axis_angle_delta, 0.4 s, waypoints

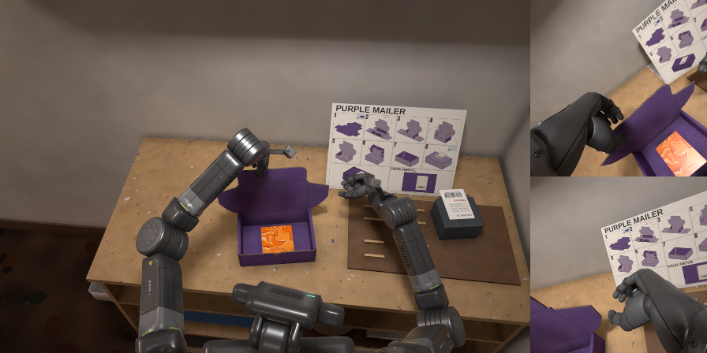R 612 -214 172, 33 75 -57, 91 -41 -1, 22, tips 15 26 125, 21 63 126, 4 63 125, -12 63 122, -28 65 109. L 606 29 277, -5 0 -100, -99 14 5, 26, tips 15 -26 125, 21 -68 125, 4 -68 125, -12 -68 122, -28 -70 109. Base. Camera -202 -14 1241, 63 3 -77, -1 -100 -5

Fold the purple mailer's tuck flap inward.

right position: 0.0 0.0 0.0; gripper: 1.5; thumb: 0.0 0.6 0.0; index: 0.0 -0.2 0.0; middle: 0.0 -0.3 0.0; ring: 0.0 -0.2 0.0; little: 0.0 -0.3 0.0
left position: 0.0 0.0 0.0; gripper: 1.0; thumb: 0.0 -1.0 0.0; index: 0.0 0.8 0.0; middle: 0.0 0.8 0.0; ring: 0.0 0.8 0.0; little: 0.1 0.8 0.0
base: 0.0 0.0 0.0
